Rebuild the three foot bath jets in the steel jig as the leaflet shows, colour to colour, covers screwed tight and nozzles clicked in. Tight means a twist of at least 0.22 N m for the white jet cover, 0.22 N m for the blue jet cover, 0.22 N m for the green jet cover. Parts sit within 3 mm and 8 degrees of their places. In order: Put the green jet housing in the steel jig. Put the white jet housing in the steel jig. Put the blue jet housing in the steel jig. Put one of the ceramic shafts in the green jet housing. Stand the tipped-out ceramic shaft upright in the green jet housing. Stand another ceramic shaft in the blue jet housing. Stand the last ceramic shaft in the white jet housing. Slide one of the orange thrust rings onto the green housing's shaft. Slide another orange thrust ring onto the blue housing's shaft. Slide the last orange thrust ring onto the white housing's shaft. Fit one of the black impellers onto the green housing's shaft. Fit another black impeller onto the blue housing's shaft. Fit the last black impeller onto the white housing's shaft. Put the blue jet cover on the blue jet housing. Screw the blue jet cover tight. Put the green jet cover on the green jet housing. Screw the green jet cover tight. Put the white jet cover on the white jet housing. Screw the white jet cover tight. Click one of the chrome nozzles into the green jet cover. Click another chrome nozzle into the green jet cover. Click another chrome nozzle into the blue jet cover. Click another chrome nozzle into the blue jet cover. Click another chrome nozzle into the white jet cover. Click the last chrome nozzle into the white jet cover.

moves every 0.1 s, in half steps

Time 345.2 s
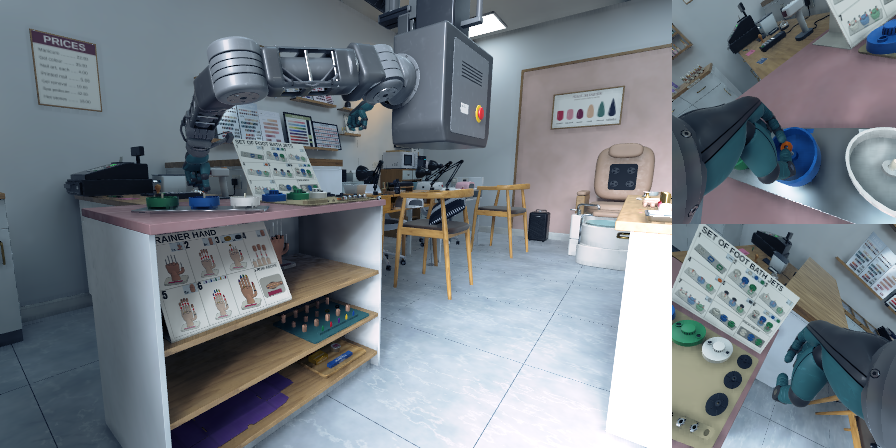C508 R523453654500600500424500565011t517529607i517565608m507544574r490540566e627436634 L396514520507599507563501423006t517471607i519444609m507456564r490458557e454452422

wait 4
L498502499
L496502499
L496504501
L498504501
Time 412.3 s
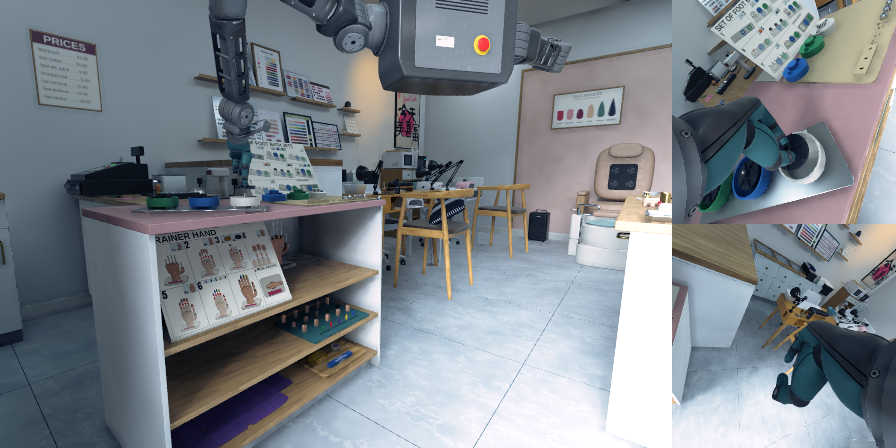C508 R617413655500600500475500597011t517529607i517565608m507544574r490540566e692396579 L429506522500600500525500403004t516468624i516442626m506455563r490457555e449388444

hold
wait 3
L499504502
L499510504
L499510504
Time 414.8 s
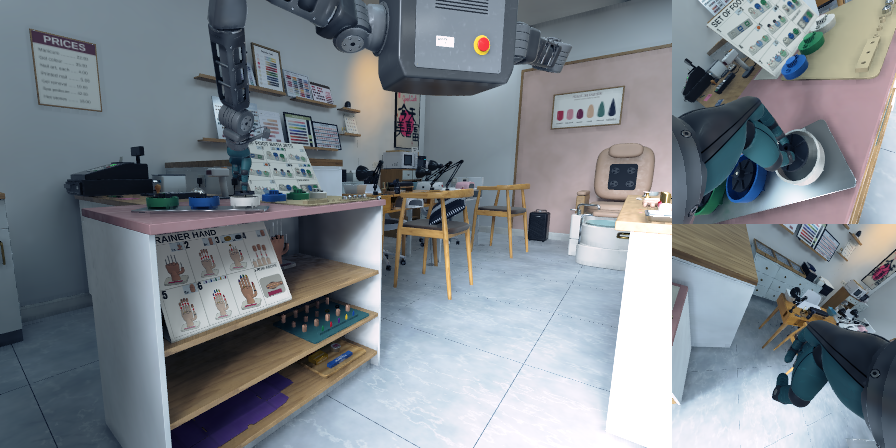C508 R617413655500600500475500597011t517529607i517565608m507544574r490540566e692396579 L429510523500600501525501403004t516468624i516442626m506455563r490457555e448393444

L500510500
L500510500
L500510500
L500508500
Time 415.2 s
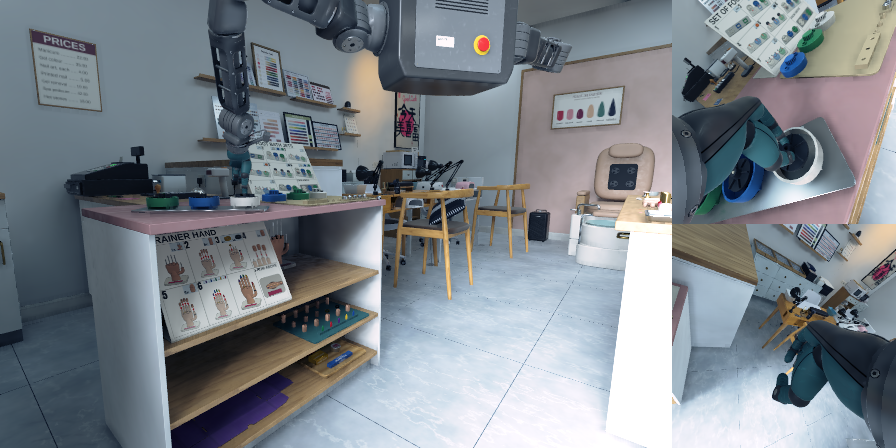C508 R617413655500600500475500597011t517529607i517565608m507544574r490540566e692396579 L429512523500600501525501403004t516468624i516442626m506455563r490457555e448395444

L500508500
L500510500
hold
hold
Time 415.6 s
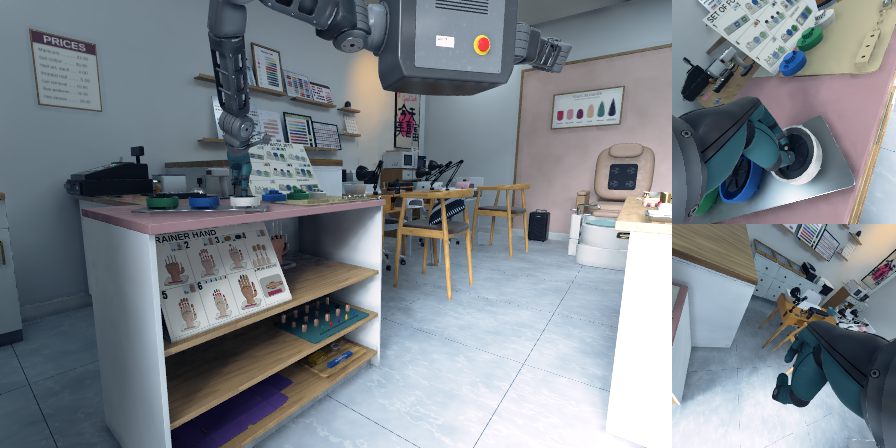C508 R617413655500600500475500597011t517529607i517565608m507544574r490540566e692396579 L429514523500600501525501403004t516468624i516442626m506455563r490457555e448397444

hold
Lt500492498i501507498
Lt500497499i500503499
Lt500501500i500499500
Lt500503500i500497500
Lt500505500i499495500
Lt500509500i499489499m500502503r500502504
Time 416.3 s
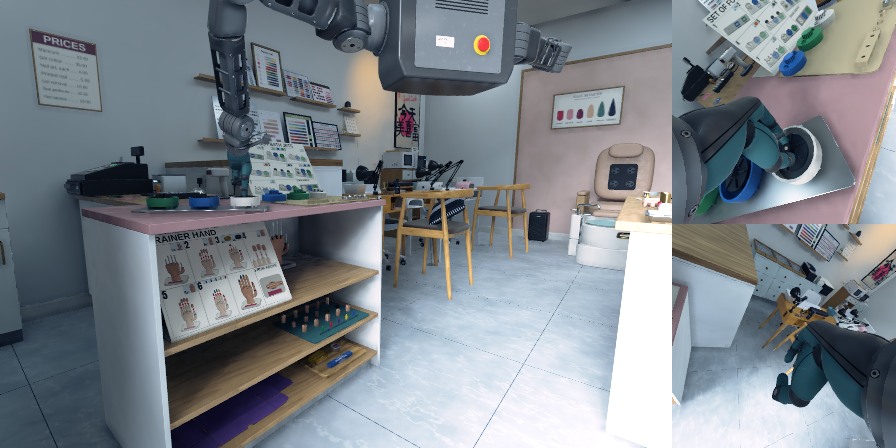C508 R617413655500600500475500597011t517529607i517565608m507544574r490540566e692396579 L429514523500600501525501403009t515471624i516439626m506455563r490457555e448397443

Lt500506500m500501504r500501505
Lt500502500i500495500m500501508r500501505
Lm500499505r500501506
L500490500m500500503r500501505
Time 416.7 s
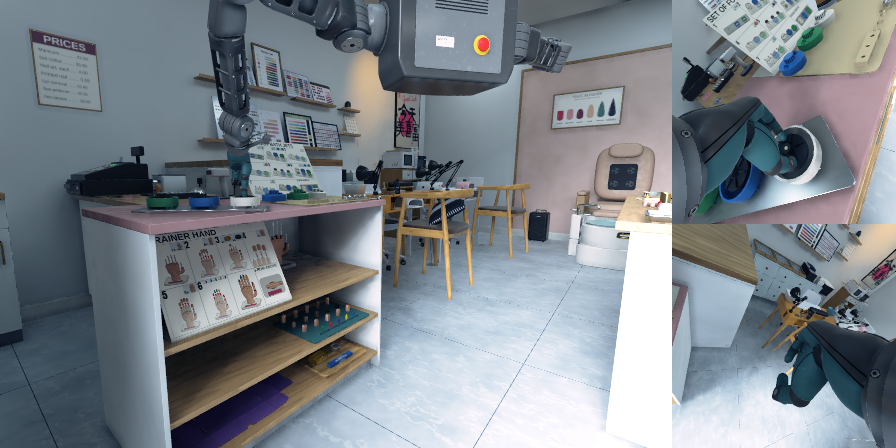C508 R617413655500600500475500597011t517529607i517565608m507544574r490540566e692396579 L429514523500600501525501403017t515476624i515431626m507456570r490459561e448397443

L500476500m500500502r500501504
L500464500m500500502r500500502
L500458500m500500502
L500462500m500500502r500500501
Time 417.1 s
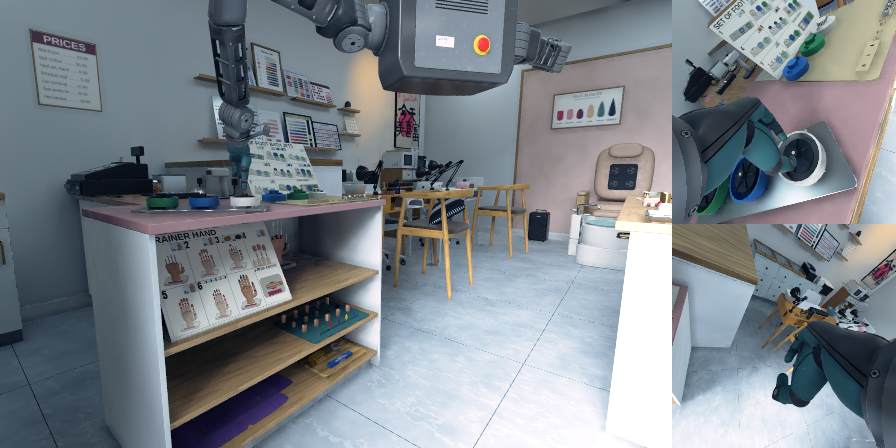C508 R617413655500600500475500597011t517529607i517565608m507544574r490540566e692396579 L429506523500600501525501403017t515475624i515431626m507456572r490459565e448390444

L502470501m500500502
L502484501
L500494500
hold
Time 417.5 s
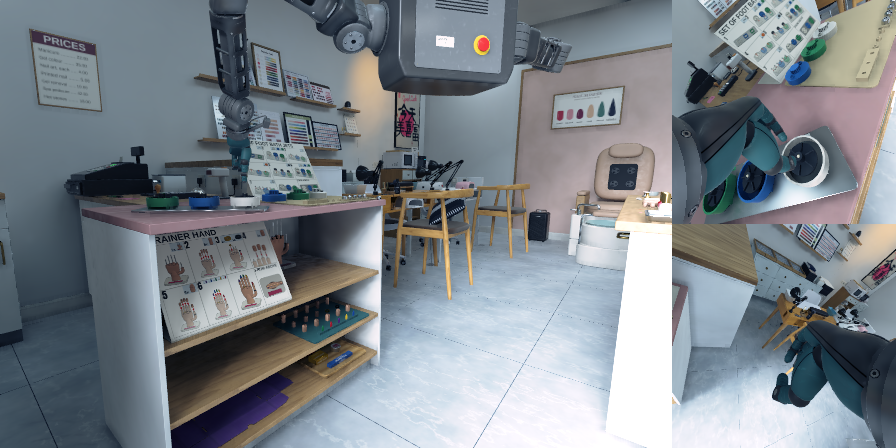C508 R617413655500600500475500597011t517529607i517565608m507544574r490540566e692396579 L429502523500600501525501403017t515475624i515431626m507457574r490460566e449385444

hold
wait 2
Li500499500m500500501
Lt499506502i500492502m499500509
Lt499519502i501482502m498492528
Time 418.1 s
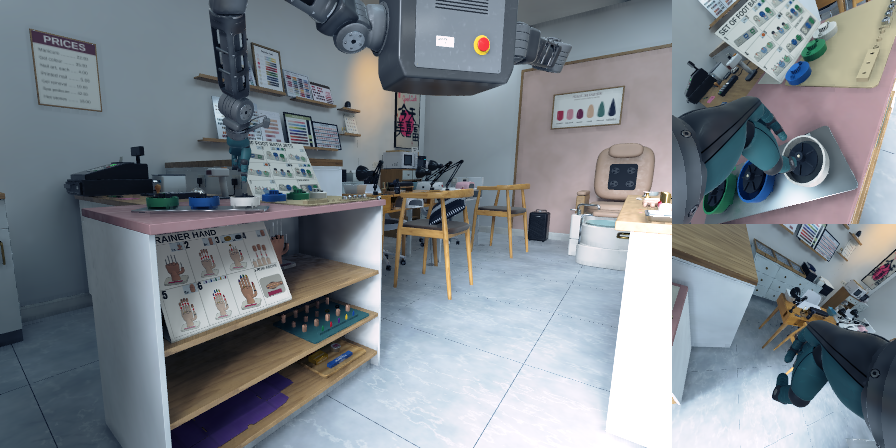C508 R617413655500600500475500597011t517529607i517565608m507544574r490540566e692396579 L429502523500600501525501403022t515478625i515426627m506457579r490460566e449385444

Lt500528501i504473500m497466546
Lt501529498i508472497m499444541
Lt501520496i506481496m501451522
Li505490497m503467504
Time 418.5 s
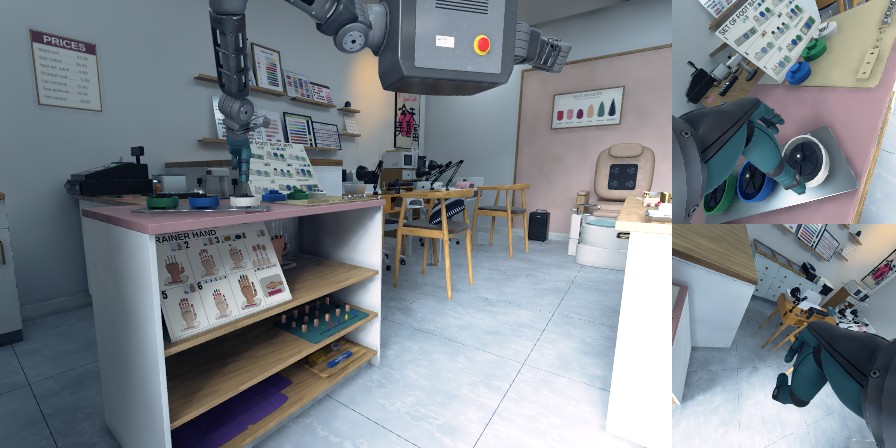C508 R617413655500600500475500597011t517529607i517565608m507544574r490540566e692396579 L429502523500600501525501403094t516509624i522397625m505404625r490460566e449385444

Lm502486500
Li501497499m501493500
L500496500t500485502i500507500m500513500
L500484500t500481502i500510500m500512500
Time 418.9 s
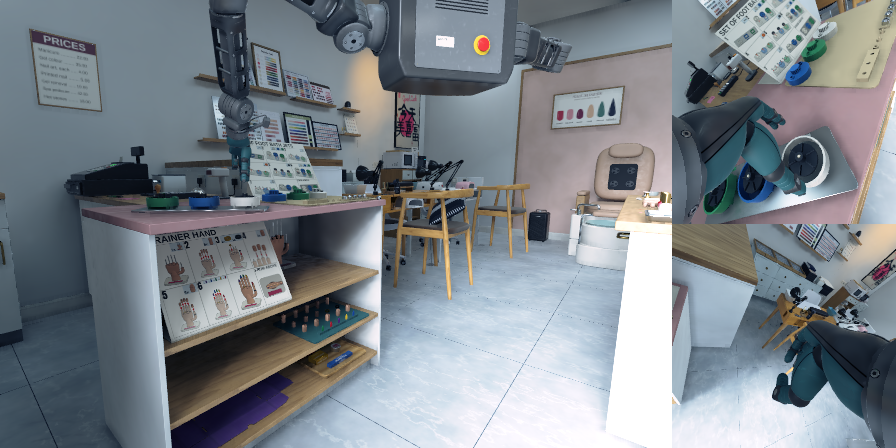C508 R617413655500600500475500597011t517529607i517565608m507544574r490540566e692396579 L429502523500600501525501403088t515505624i523401626m506402625r490460566e449385445

L500472506i500510500m500512500
L503464526500496500500t500488500i501509499m500512500
L506466550500494500500t500495500i500511500m500512500
L507478573500492500500t500495500m500505500
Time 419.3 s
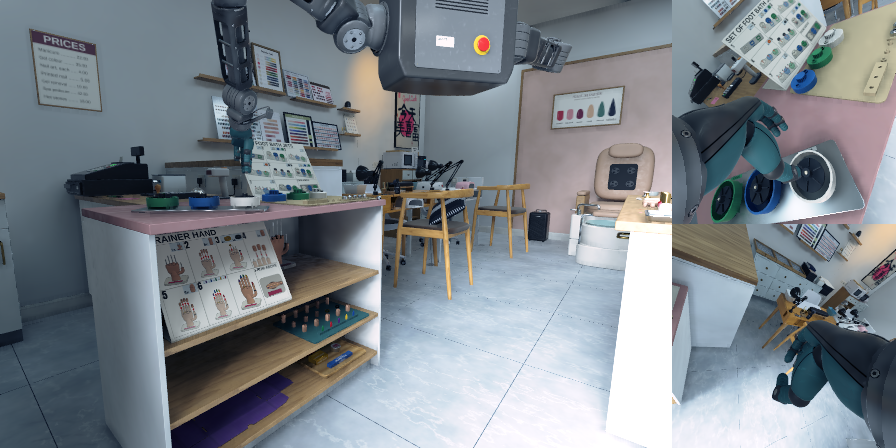C508 R617413655500600500475500597011t517529607i517565608m507544574r490540566e692396579 L429495530500600501528501404059t515490625i524415625m506417625r490460566e449380447

L508490590500488500500i500505500m500504500
L511498602500486500500t500497500i500500499m500501500
L513504604500486500500t499500500i500501500m500502500
L510508605500484500500t500498500i500502500m500502500
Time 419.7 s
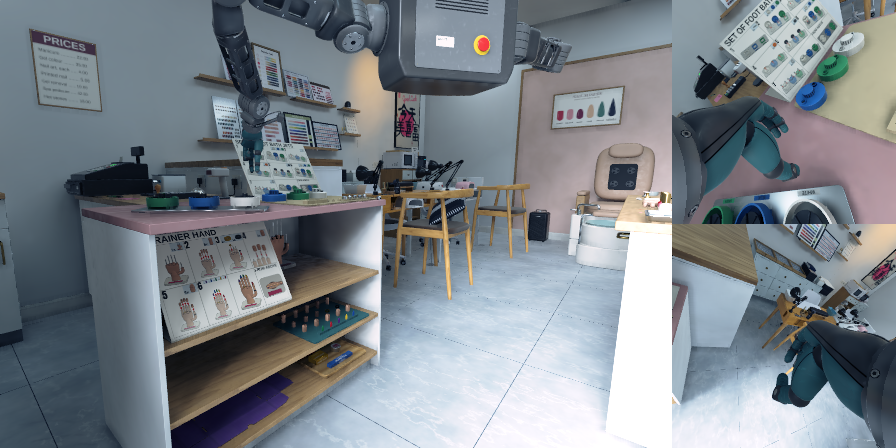C508 R617413655500600500475500597011t517529607i517565608m507544574r490540566e692396579 L432495552500600500538500407055t515488625i523418625m506418625r490460566e440392454

L510510605500482500500t499500500i500501501m500501500
L512510606502482501500
L512510606502484501500t500501500
L511512603500484500500
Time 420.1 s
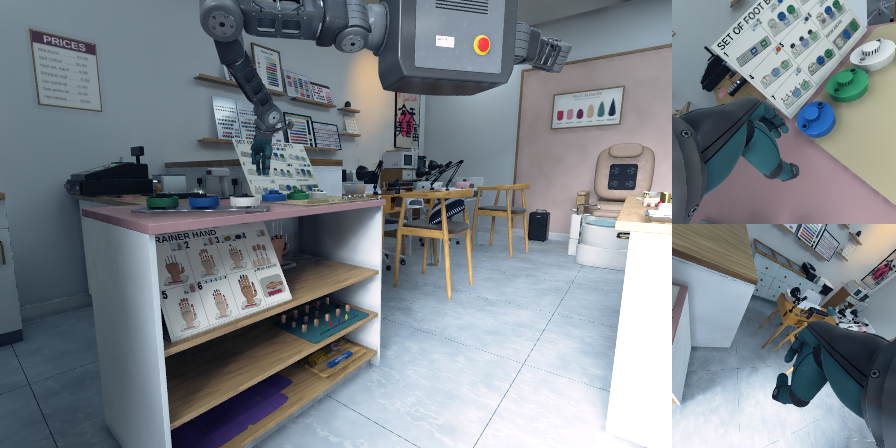C508 R617413655500600500475500597011t517529607i517565608m507544574r490540566e692396579 L434497575501600500549500413054t515488625i524418626m506419625r490460566e431403473

L510514597499486502500
L511516589499488502500
L510520578500490500500
L508526565
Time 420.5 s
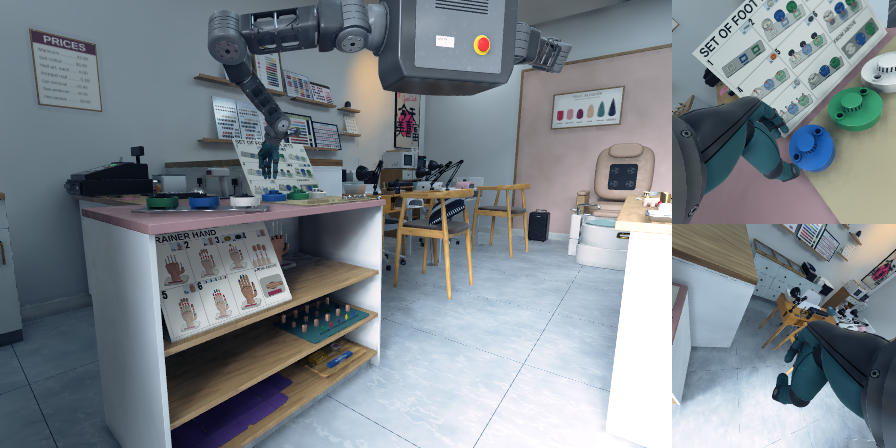C508 R617413655500600500475500597011t517529607i517565608m507544574r490540566e692396579 L436501594500600500557500418054t515488625i524418626m506419625r490460566e428411494

L506530548502496501500e502516557
L504532528
L502530515
L501526504
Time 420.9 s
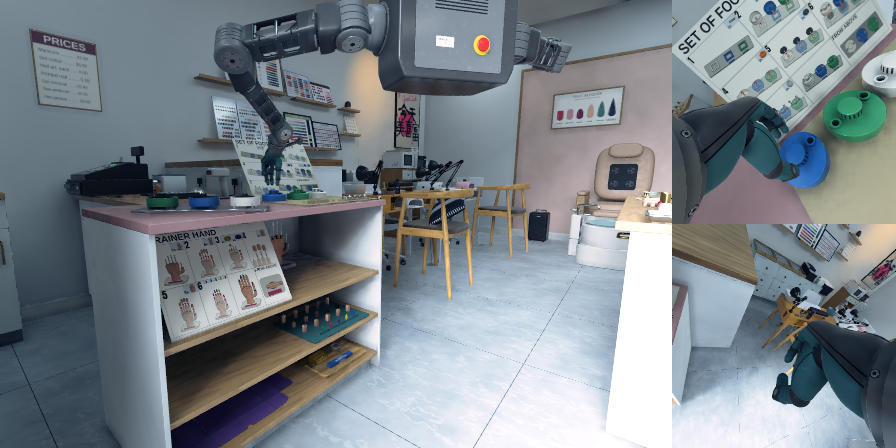C508 R617413655500600500475500597011t517529607i517565608m507544574r490540566e692396579 L437508600500600500558500418054t515488625i524418626m506419625r490460566e429414503

L500516500
L500508500500500500500
hold
hold
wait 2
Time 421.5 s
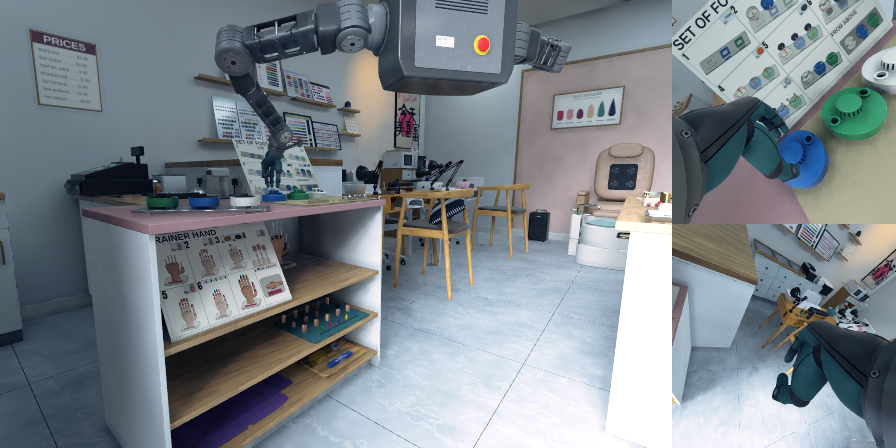C508 R617413655500600500475500597011t517529607i517565608m507544574r490540566e692396579 L437510600500600500558500418054t515488625i524418626m506419625r490460566e429415504

L500508500500492500500
L500516500500484500500
L502522501500488500500
L500522500
